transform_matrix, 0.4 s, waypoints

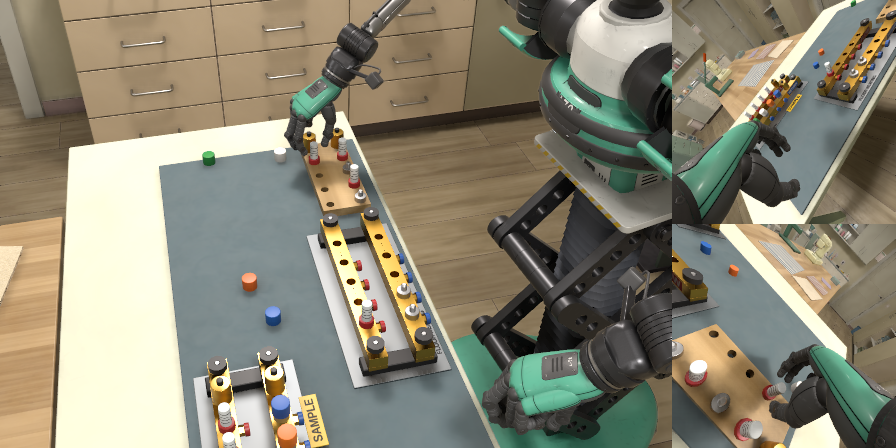R 432 -365 70, 1 -1 -100, 99 14 1, 35, tips 15 22 125, 23 72 125, 7 71 125, -10 40 66, -21 39 59. L 417 419 170, 0 -1 -100, -85 53 0, 42, tips 15 -18 124, 24 -75 126, 6 -75 125, -9 -40 66, -21 -39 60. Base. Camera 821 857 945, -26 -72 -65, -94 34 0
right matrix: -0.141 0.990 0.014 0.432 0.990 0.141 -0.009 -0.365 -0.011 0.012 -1.000 0.070; gripper: 0.035; thumb: 0.015 0.022 0.125; index: 0.023 0.072 0.125; middle: 0.007 0.071 0.125; ring: -0.010 0.040 0.066; little: -0.021 0.039 0.059
left matrix: -0.525 -0.851 -0.001 0.417 -0.851 0.525 -0.007 0.419 0.007 -0.003 -1.000 0.170; gripper: 0.042; thumb: 0.015 -0.018 0.124; index: 0.024 -0.075 0.126; middle: 0.006 -0.075 0.125; ring: -0.009 -0.040 0.066; little: -0.021 -0.039 0.060
base: 0.000 0.000 0.000

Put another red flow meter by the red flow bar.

right matrix: -0.141 0.990 0.013 0.432 0.990 0.141 -0.009 -0.362 -0.011 0.012 -1.000 0.056; gripper: 0.023; thumb: 0.015 0.028 0.125; index: 0.023 0.066 0.125; middle: 0.007 0.065 0.125; ring: -0.010 0.040 0.065; little: -0.021 0.039 0.060
left matrix: -0.525 -0.851 -0.002 0.417 -0.851 0.525 -0.007 0.419 0.007 -0.002 -1.000 0.170; gripper: 0.041; index: 0.023 -0.074 0.126
